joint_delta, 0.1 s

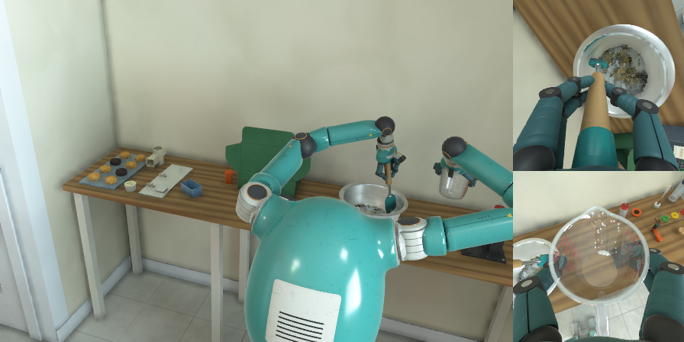R joints 100 105 -48 127 -99 86 -25, 485 -366 321, 68 -19 -71, -27 -96 0, 94, tips 0 -56 146, 12 57 147, -12 54 147. L joints 125 20 -66 61 -95 88 -145, 566 -139 244, 31 -17 -94, -76 54 -35, 11, tips 0 15 145, 12 -14 146, -12 -13 146. Torso joints 432. Base. Camera -1079 -153 1027, 85 28 -45, 33 -94 3

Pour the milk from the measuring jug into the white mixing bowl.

R501500501500502502499485t500536496i500471499m500471498 L477515496518489485589490t500470483i500529482m500522490 B500500500
